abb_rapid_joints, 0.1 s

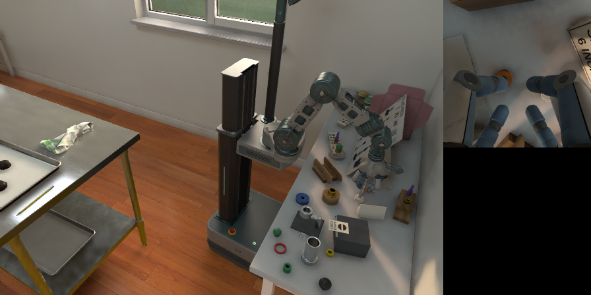R joints 50 -57 16 115 -8 46 153, 522 -50 55, 5 10 -99, -77 -62 -10, 44, tips 0 -31 157, 31 0 157, 0 31 157, -31 0 157. Torso joints 539. Base. Camera 542 -1236 1017, -43 67 -61, 84 55 0
MoveAbsJ [50.4,-57.2,15.9,114.6,-7.8,45.7,153.5], vmax, fine, tool0;
g_MoveTo 43.6;
Set_thumb [0.0,-31.2,157.4];
Set_index [31.1,0.0,157.2];
Set_middle [0.0,31.4,157.2];
Set_ring [-30.7,0.0,157.2];
Set_torso [538.9];
Set_base [0.0,0.0,0.0];

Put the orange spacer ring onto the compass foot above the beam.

MoveAbsJ [46.9,-56.2,19.9,112.1,-4.6,46.3,154.9], vmax, fine, tool0;
g_MoveTo 44.0;
Set_thumb [0.0,-31.4,157.5];
Set_index [31.4,0.0,157.3];
Set_middle [0.0,31.7,157.3];
Set_ring [-31.0,0.0,157.4];
